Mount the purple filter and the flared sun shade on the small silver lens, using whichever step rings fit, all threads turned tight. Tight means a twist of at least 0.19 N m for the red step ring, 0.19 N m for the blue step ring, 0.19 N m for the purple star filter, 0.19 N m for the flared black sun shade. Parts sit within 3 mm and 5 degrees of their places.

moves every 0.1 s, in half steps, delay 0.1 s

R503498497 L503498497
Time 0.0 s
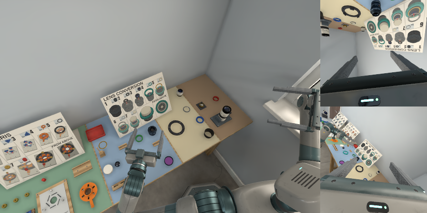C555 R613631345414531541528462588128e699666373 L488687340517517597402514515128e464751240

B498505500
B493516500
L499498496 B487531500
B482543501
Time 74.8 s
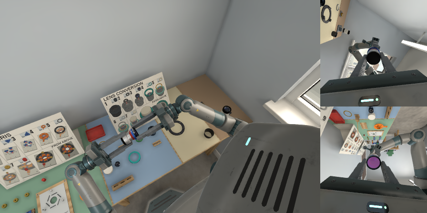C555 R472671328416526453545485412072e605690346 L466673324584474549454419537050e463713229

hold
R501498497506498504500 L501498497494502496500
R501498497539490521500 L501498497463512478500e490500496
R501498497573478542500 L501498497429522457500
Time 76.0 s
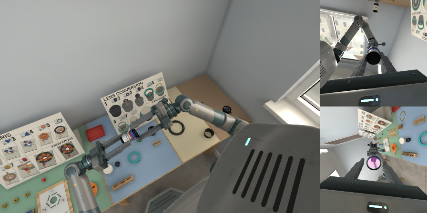C555 R472671328416526452538591483072e605689347 L466673324584474548463538585050e449710219

R501500497613466567500 L501498497388534435500e444478473
R501498497615466566500 L501498497388534435500
R501498497615466566500 L501498497386534435500
R501498497614464565500 L501498497386534435500
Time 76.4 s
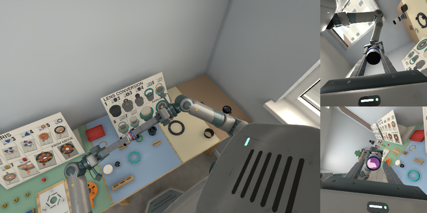C555 R472671328416526452498587550072e605689346 L466673324584474548503590544050e439706213

R501498497612464565500 L499498498386534435500
R502498499612464565500 L501498497387534433500e435464483
R502498499612466565500 L501498497387534433500
R502498499614466565500 L501498497388534435500
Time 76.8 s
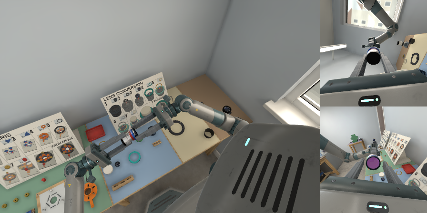C555 R472671328416526452459530586072e605689347 L465673324584474548541588476050e427700209

R503498497615466566500 L501496497388536435500e433454494
R501498497615464566500 L501498497388536435500
R501498497612464565500 L501498497388536435500
R502498499606466561500 L502498499394534439500
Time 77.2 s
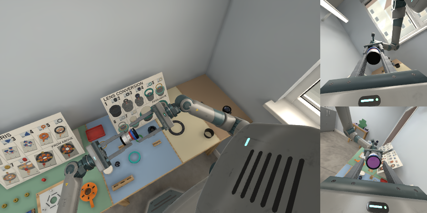C555 R472671328416526452446455571072e605688347 L465673324584474548555533423050e416693206

R502498499575476543500 L502498499425524457500
L501498497459512478500
R504498499514496507500
R503498497503500503473
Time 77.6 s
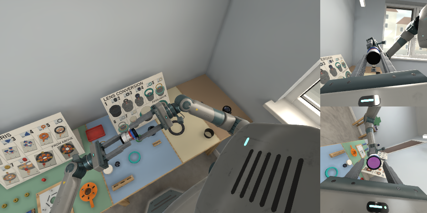C555 R472671328416526452456416531072e605688348 L465673324584474548543477413050e407686206

hold
R501498497500500500500
hold
hold
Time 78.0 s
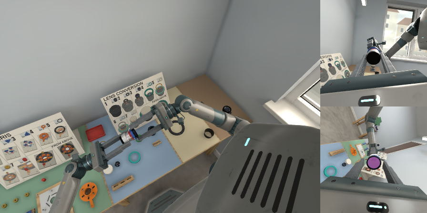C555 R472671328416526452457415529072e605688347 L465673324584474548543475413050e407685206

hold
R504500499495502498500 L504496499508498503500e509510505
R504500499464512480500 L504496499539490521500
R504500499427522458500 L504496499575478541500
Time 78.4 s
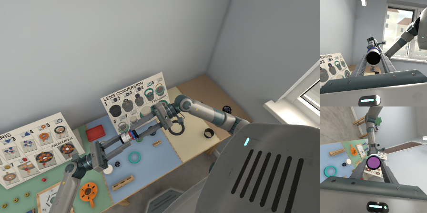C555 R472671328416526452457415530055e605688347 L465673324584474548543476413050e407685206

R502500499400530443500 L502496499600470557500e561550506
R502500499391534436500 L502496499610466562500
R502500499387536433500 L504496499613464563500
R502498499387536433500 L504496499613464563500
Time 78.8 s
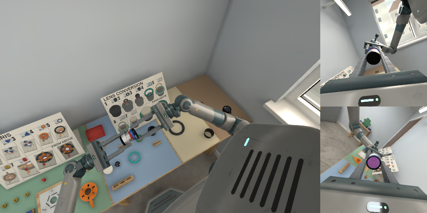C555 R472671328416525451445454570055e605688347 L465673324584475548554532422050e415692207

R500498500388536435500 L504496499613464563500
R499498503390538434500e495506493 L502498499613464563500e577548521
R499500503390540434500 L502498499615462562500
R499500503389540432500 L504498499616462564500
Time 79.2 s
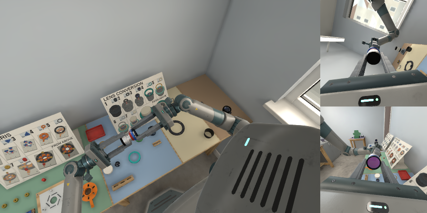C555 R472671327417525450457530585055e605688347 L465673324585475547540588474050e426700209

R501500502389540432500 L506498498614464565500
R501498502389538432500 L506498498612464565500
R501498502390538434500 L504498499612466565500
R499498503390538434500 L504498499612466565500e564526537
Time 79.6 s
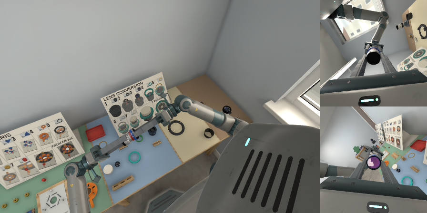C555 R472671327417526451497587550055e604689346 L465673324584474548503590543050e439706213

R500498500388538435500 L504498499612466565500
R500498500388536435500 L505498496614466565500
R499496498386536435500 L505498496614466565500
R499496498386536435500 L503498497614466565500
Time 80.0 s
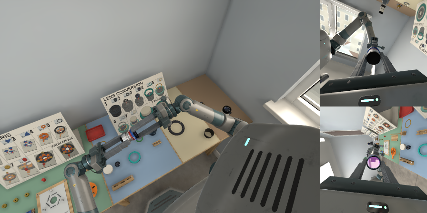C555 R472672328416526452537591484055e604690346 L465673324584475549463539584050e449710219

R499496498386536435500 L503498497614466565500
R499496498386536435500 L504498499615466566500e550508545
R501496497386534435500 L504498499615466566500
R501496497392532439500 L504498499609468562500
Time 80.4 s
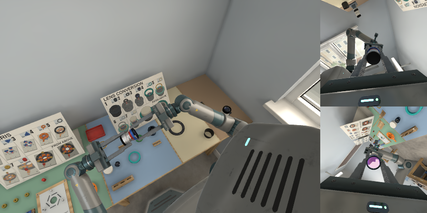C555 R472672328416526452555541427055e604690346 L465673324583474549445464575050e458712224

R500496496423522457500 L502498499575478543500
R500496496459512478500 L501498497542490524500
L499496498
hold
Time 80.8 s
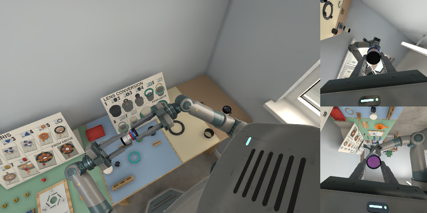C555 R472671328416526452546489412056e604690345 L466674324584474548453421540051e463713229

hold
hold
R502500495497500497512
hold
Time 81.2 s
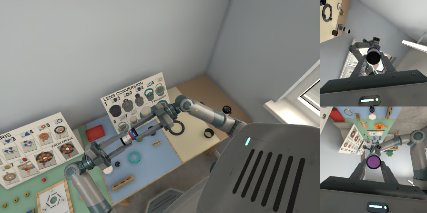C555 R472671328416526453546487412055e604690345 L465674324584475548454420539050e463713229

hold
hold
R514494507505498502500
R540488521516494509500
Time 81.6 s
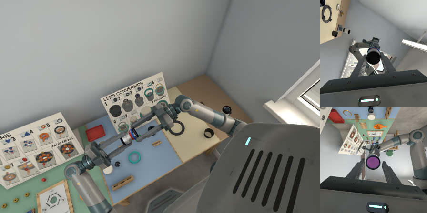C555 R472671328416526452545485412067e604690345 L465673324584475548454419537050e463713230

R576498534535488512500 L501498497489502494500
R611520542553482509500 L504496499471508481500
R634546546568478503503 L504496499447516469500e485500489
R645564546578472495500 L503496497427522456500
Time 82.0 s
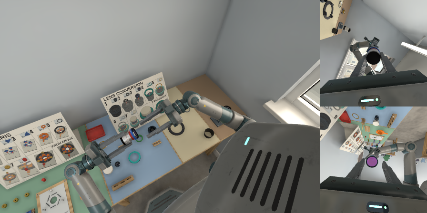C555 R485673334418532453552507415067e614685347 L465673324584474548451426546050e462713229

R649574544582468489503 L501498497410528447500
R651578544581462483500 L499498496402530442500
R653578545579458477500 L497498497399532441500
R654578547578452474500 L499498496399530441500e458490471
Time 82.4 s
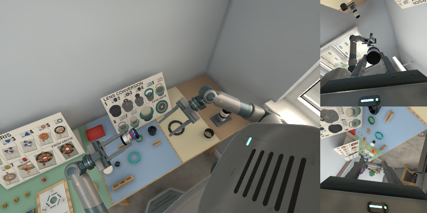C555 R511685342429558460567539437072e635672349 L466673324584474548447476581050e457712225

R657576548574448469503 L499498498399530441500
R657576550570444466500 L501498497398530439500
R659574549567440463500 L499498496397532440500
R657572550562436460500 L499498496397532440500e450482472
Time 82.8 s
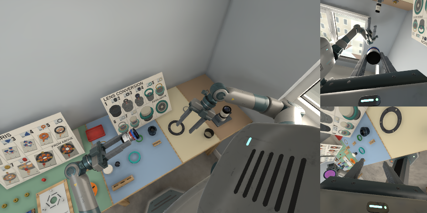C555 R537698350452583472588544480075e650656349 L466673324584474548466544583050e449710219

R657570550555434461503 L499498496397532440500
R657570550548432459500 L499498496398530439500
R654572547541432462500 L500498496399532441500
R644574542534436465500 L500498496397532442500
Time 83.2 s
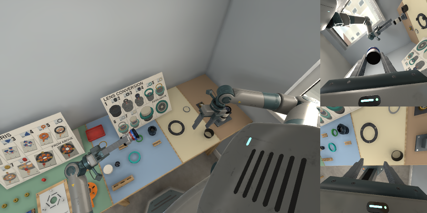C555 R564711359480597488594522527078e659644347 L466673324584474548503590543050e441707214

R619584535525446471500 L499498498399532441500e441472480
R585598524517460478500 L499498498402530442500
R551602514509476486500 L499498498413526448500
R524596506 L499498496428522460500
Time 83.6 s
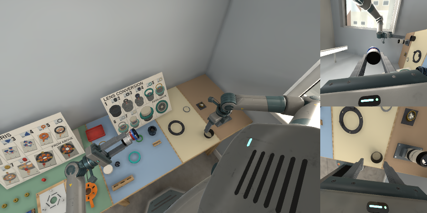C555 R583726365498600499583502556078e664638344 L466673324584474548538591483050e431702210

R509570501 L499498496450516472500
R503540497 L499498496473508485500
hold
L500498496
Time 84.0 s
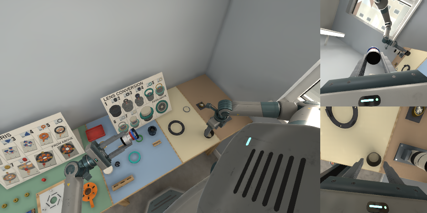C555 R585738365500600500581500559078e663644342 L465673324584474548548575456050e424698208

hold
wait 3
R497496497
hold
hold
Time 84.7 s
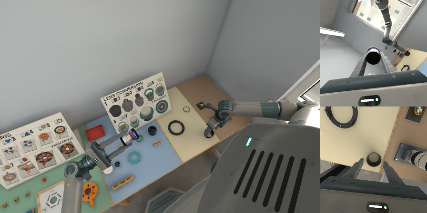C555 R585738365500600500581500558078e662645342 L466673324584475548549575455050e424698208

hold
R500520500
R501542504
R501554502
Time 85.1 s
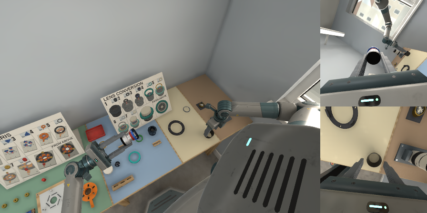C555 R584739365500600500581500558078e662645342 L466673324584475548549575455050e424698208

R500550500
R499534498
hold
hold
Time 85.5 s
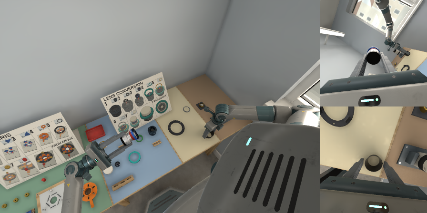C555 R584747366500600500581500559078e660650341 L466673324584475548549575455050e424698208

R501498497500500500474
hold
hold
R499498498
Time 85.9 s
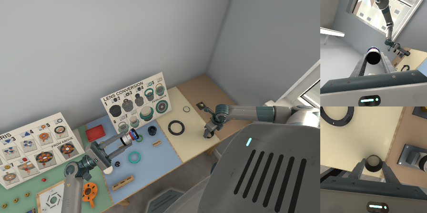C555 R585748366500600500581500559062e660651341 L466673324584475548549575455050e424698208

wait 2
R501466497500480500500 L501498497483506490500e497498503
R501432497500456500500 L501498497463512478500
R497390497501426502500 L499498498441518465500
R489366494500406504500 L499498496427524456500
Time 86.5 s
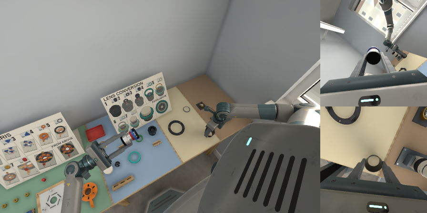C555 R585741366500600500572500570062e661648342 L466673324584475548552565444050e423698208

R464358486498390512500 L499498496414526450500
R435364476494382522500 L499498496408528446500
R401382466492382535500 L499498496405528445500
R374396459491386549500 L499498496405530445500e451460500
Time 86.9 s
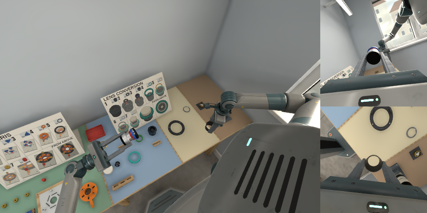C555 R578718364493600497516504599062e664635346 L466673324584474548553513416050e414691207

R356408456494390561500 L499498498407530444500
R349412455498394570500 L501498497407530444500
R349412455505400578500 L501498497410528447500
R350412454510406586500 L500498496414526452500
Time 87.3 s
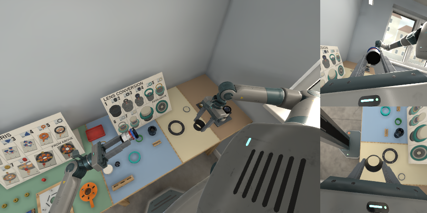C555 R554703357467592481451501587062e660636350 L466674324584474548531451419050e406685207

R351410456519414591500 L500498496428522460500
R351408456525418596500 L500496496444518468500
R352406458532426597500 L501496497468510480500
R354404457539432599500 L499498498486506491500
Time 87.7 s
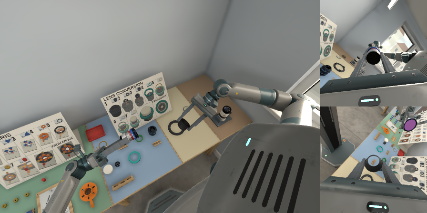C555 R529688350438570465424458550062e654645352 L466673324584475548507417444050e399678208

R355404459548442599500
R358406457555448601500
R362420456564454595500
R370438455571462586500
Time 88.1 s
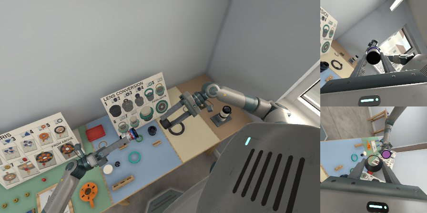C555 R505672343420540454452413508062e640663352 L465674324584474548504415447050e399677208

R391466453570470567500
R417490460560478549500
R452502472542486529500
hold
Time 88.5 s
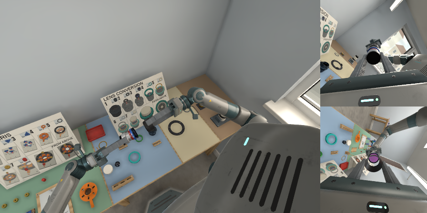C555 R486667336416526452490406467062e621679350 L465674324584474548504415447050e399677208

L504496499
hold
hold
hold
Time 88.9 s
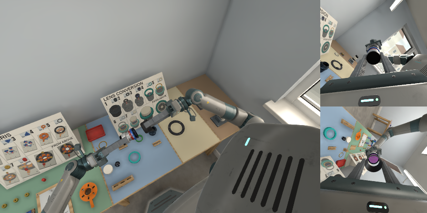C555 R485667335416526452494408461062e618681350 L465673324584474548504415447050e399677208

hold
hold
R504500499
hold
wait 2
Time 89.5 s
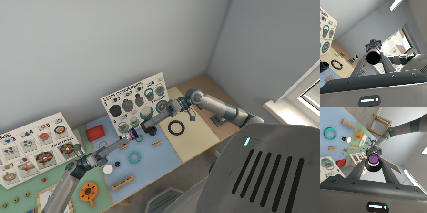C555 R485668335416526452494408461062e618681350 L465673324584474548504415447050e398677208

R485502489
R469504482
R458506476
R459508478
R467508481
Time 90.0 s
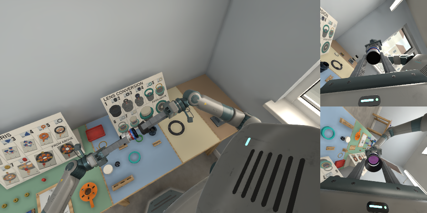C555 R481668333416526451494408461062e614683350 L465673324584474548504415447050e399677208

R477504485495504498500 L503498497506498504500
R489502489463512478500 L504496499539488521500
R498500494425524457500 L506498498575476543500e538542493
R499500496397532440500 L506496500603468560500
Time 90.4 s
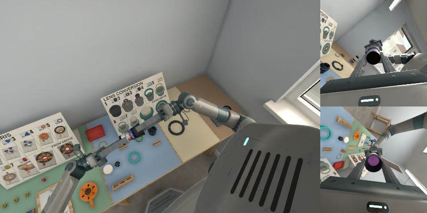C555 R476670331416526452491406467062e610685349 L465674324584474548508419442050e399677208

R499500496385536434500 L506498500615464566500
R499500496384536430500 L506496500617464568500
R500502496384536430500 L508496499617464568500e568558503
R500502496384536430500 L508496499617464568500e572558508
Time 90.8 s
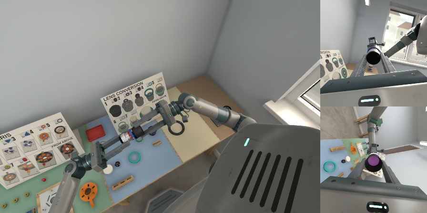C555 R476669331416525452457415531062e610685350 L465674324584474548543476413050e408686206

R500502496382536431500 L508496499618464569500e573556512
R500500496382536431500e500488511 L508496499620464569500e574554518
R499500498382536431500 L508496499620464569500e575552522
R499500498382536431500 L508498499620464569500e577550526
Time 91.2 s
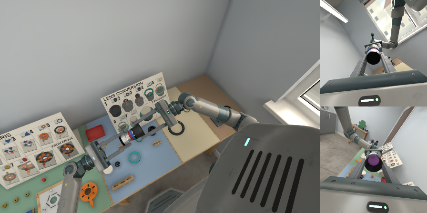C555 R476670330416526452446477581062e611683351 L465673324584475548554552434050e420695207

R499500498380538431500 L508498499620464571500e578546527
R497498499380540429500 L508498499622464570500
R497498499380540429500 L510498498620464571500
R497498499382540431500 L510498498620464569500
